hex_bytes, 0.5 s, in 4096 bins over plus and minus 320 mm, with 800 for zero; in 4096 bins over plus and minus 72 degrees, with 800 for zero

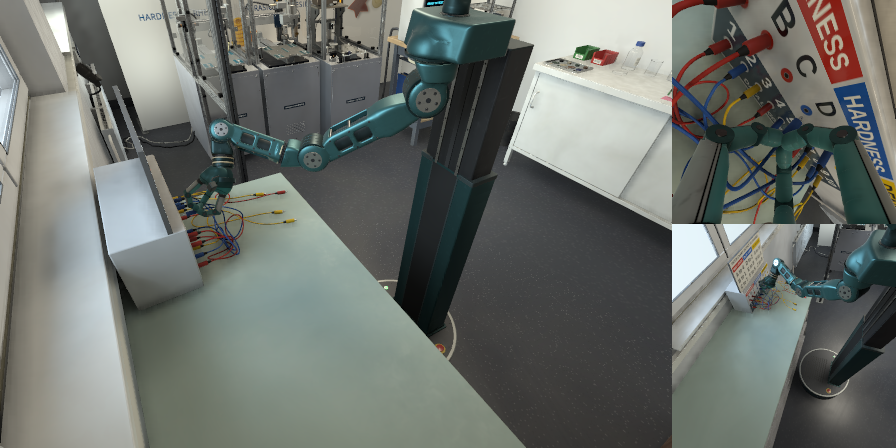R -395 662 832, -59 73 -35, -75 -34 57, 1, tips 0 -10 137, 5 3 134, -9 5 137. Base. Camera 792, 1 64 76, 100 -2 0

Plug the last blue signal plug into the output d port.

81F80C81580D7E17FCFFF800800800800800800800800800800800800
